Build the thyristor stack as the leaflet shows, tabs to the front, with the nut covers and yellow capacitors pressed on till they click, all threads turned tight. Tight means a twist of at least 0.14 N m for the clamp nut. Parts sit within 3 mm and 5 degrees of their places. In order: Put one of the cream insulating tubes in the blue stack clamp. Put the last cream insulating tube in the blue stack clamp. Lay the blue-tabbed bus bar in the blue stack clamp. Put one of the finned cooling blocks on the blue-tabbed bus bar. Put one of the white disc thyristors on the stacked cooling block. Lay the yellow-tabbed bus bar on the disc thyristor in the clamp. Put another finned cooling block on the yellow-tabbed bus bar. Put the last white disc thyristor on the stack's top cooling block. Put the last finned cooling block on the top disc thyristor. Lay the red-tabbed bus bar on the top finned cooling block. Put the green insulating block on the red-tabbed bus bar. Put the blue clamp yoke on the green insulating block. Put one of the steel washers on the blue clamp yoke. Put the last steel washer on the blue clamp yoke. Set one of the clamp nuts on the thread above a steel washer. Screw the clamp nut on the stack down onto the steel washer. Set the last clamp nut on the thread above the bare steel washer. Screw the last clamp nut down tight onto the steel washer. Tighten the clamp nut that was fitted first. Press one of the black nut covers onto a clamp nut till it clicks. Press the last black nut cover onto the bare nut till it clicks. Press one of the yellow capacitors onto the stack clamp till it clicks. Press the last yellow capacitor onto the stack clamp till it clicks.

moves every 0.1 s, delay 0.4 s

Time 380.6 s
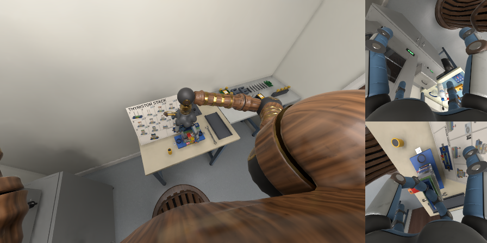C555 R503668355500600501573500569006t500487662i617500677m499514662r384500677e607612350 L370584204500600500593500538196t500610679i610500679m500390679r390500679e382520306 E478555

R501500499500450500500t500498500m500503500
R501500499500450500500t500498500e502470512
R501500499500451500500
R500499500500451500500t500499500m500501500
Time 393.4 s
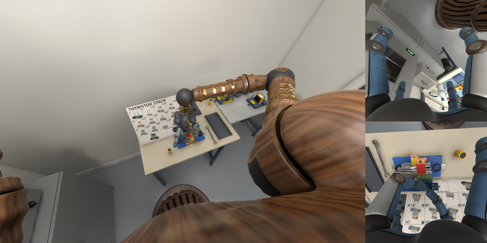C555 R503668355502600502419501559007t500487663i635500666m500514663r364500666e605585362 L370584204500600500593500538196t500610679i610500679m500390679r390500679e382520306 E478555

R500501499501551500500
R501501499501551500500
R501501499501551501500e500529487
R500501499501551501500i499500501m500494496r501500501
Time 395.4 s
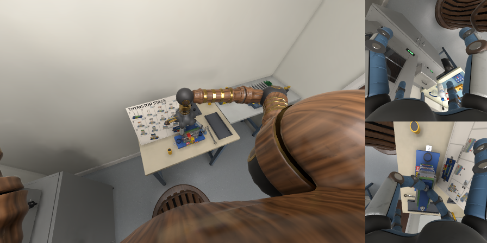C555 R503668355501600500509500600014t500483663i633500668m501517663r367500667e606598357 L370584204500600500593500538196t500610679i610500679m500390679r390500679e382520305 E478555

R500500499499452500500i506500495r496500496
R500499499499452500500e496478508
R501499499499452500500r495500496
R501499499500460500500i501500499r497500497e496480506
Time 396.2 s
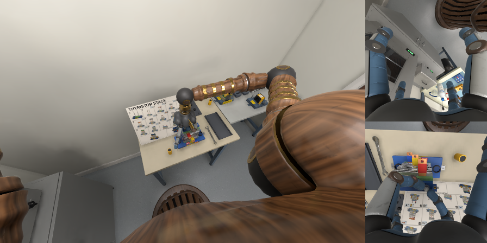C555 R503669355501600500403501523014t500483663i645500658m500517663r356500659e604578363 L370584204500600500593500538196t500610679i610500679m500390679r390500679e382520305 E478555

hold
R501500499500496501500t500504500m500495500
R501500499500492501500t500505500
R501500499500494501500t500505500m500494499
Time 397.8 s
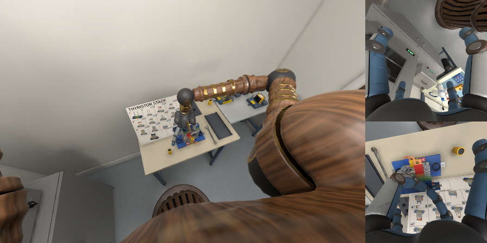C555 R503669355500600500422500563007t500487662i629500669m503514663r371500670e606585361 L370584204500600500593500538196t500610679i610500679m500390679r390500679e382520305 E478555

R500500499500536500500i494500503m492467466r506500503
R500500499501536500500i495500503r504500502e497517495
R500500499501536500500
R500500499500537500500t501520482i497500502m489468468r503500501
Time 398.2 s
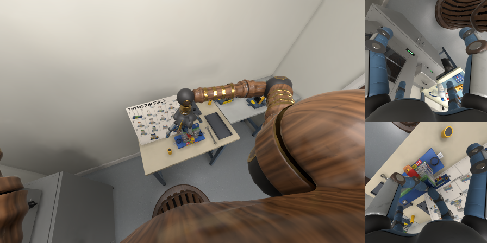C555 R503669355501600501466500594006t500487662i621500674m506513663r380500675e607592359 L370584204500600500593500538196t500610679i610500679m500390679r390500679e382520306 E478555

R501500500500537500500t501520482i498500501m488468468r502500500e498519493
R501500500501536499500t501521481m487467466r501500500
R502500500501533499500t501520481
R504499499500520500500t502521481m486469467
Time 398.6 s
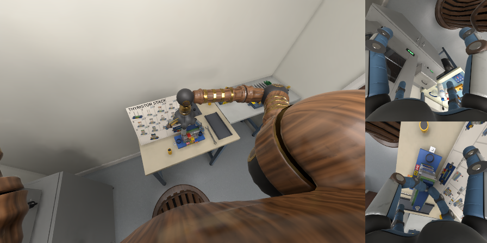C555 R503669355501600501521499598005t500488662i616500677m508513663r384500677e607601356 L370584204500600500593500538196t500610679i610500679m500390679r390500679e382520306 E478555

R506498500500507500500t500519484m492476475
hold
R506499500t500498502i531500480m492501502r469500481
R502500500500500500500t500506495i526500484m491489491r474500485
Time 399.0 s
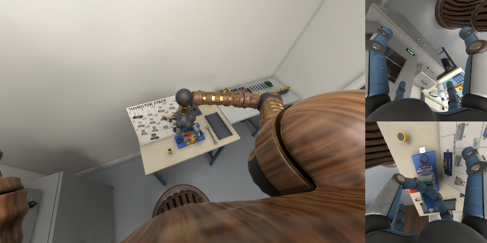C555 R503669354501600500561499579000t500492659i615500677m508503658r385500677e606609353 L370584204500600500593500538196t500610679i610500679m500390679r390500679e383520305 E478555

Rt500514487i512500493m491479479r488500493
Rt500516486i493500505m491478478r505500504
Rt500516487i492500506r508500505
Rt500516487i492500505m491478478r506500504
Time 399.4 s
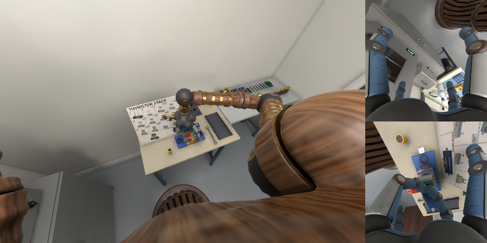C555 R503669355501600500563499578000t500491660i637500665m509503658r363500665e606609353 L370584204500600500593500538196t500610679i610500679m500390679r390500679e382519306 E478555

R501500499500500500500t500516486i493500504m491477477r504500503
Rt500516486i494500504m491477476r507500504
Ri493500504m491477475r505500503
Rt500515485r502500501
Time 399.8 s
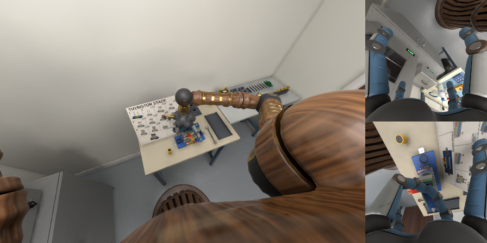C555 R502669354501600500563499578000t500492660i630500670m509502658r369500669e605609353 L370584204500600500593500538196t500610679i610500679m500390679r390500679e382520306 E478555

Rm491478474r503500501
R501499499500500500500i497500501m492478473
Rt500514485i497500501r504500502
Ri496500502m492479473r506500503
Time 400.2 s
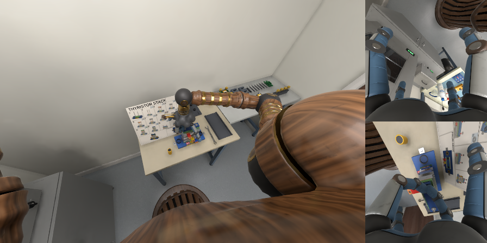C555 R502669354501600500563499578000t500492659i622500675m509502658r374500673e604609353 L370584204500600500593500538196t500610679i610500679m500390679r390500679e382520306 E478555

Rt500513486i497500501
Rt500511487i499500501m494481475r503500501
Rt500503494i509500495m494491486r492500495
Rt500491502i520500489m495510500r481500489
R500500499t500484507i521500487m495522507r478500486
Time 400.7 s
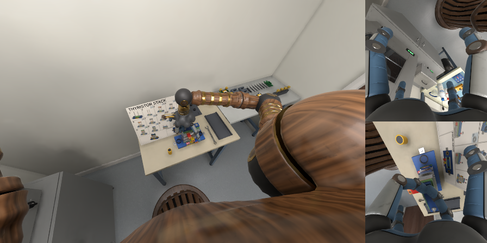C555 R502669354501600500563499577000t500492658i617500676m510502657r381500676e604609353 L370584204500600500593500538196t500610679i610500679m500390679r390500679e382520306 E478555

Rt500484508i516500489m495522509r484500489
Rt500492504m498514507r488500491
Rt500500501i505500496m497508507
Rt500503500i505500495m496504507
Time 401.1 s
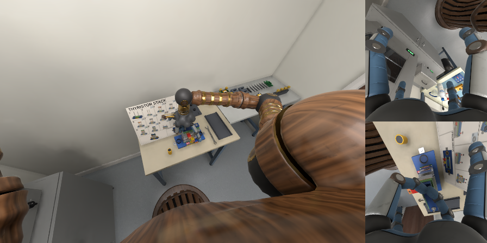C555 R502669354501600500563499577006t500484659i635500667m506510656r366500667e604609353 L370584204500600500593500538196t500610679i610500679m500390679r390500679e382520305 E478555

Rt500503500i504500496m495503507
Rt500503500i504500496m494503508
Ri503500497m493503508
Rt500502500m493504508
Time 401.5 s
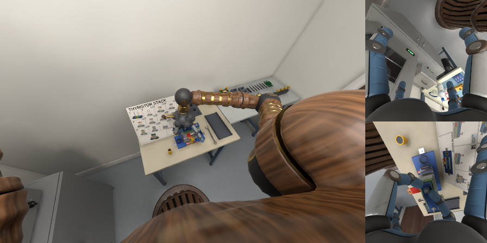C555 R502668355501600500563499577020t500478663i642500661m504518659r355500658e604609354 L370584204500600500593500538196t500610679i610500679m500390679r390500679e382520306 E478555

Rm492505507
Ri503500497m491506507
Rt500501500i503500497
Ri503500497m492507508
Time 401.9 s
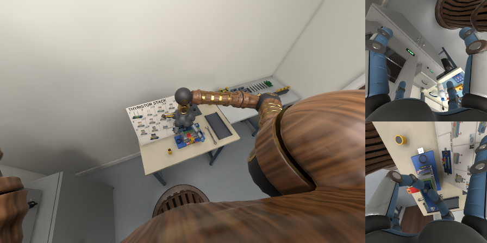C555 R502668355501600500563499577014t500481663i640500662m503515661r354500658e604609354 L370584204500600500593500538196t500610679i610500679m500390679r390500679e382520305 E478555

Ri503500497m492507508
Rt500501500m492507508
Rm491508508
R502505496500494500500i506500495m491509508
R505505497500477500500
R507505498499463500500m492510508e508480505
R507504498499456499500i505500496m493511508e505475508
